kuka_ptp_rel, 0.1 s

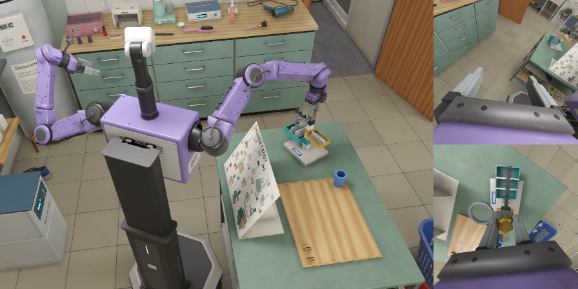R joints 122 7 -50 64 64 -86 88, 545 -540 257, 0 0 -100, 92 -38 0, 31. L joints 146 126 87 121 74 124 -63, 315 452 419, 61 -50 -62, -57 -82 10, 94. Torso joints 832. Base. Camera -881 -658 1419, 65 28 -70, 36 -93 -3

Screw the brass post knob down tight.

R: PTP_REL {A1 0.03, A2 -0.02, A3 0.00, A4 0.05, A5 -0.04, A6 0.02, A7 -0.08}
R: GRIP(71.4)
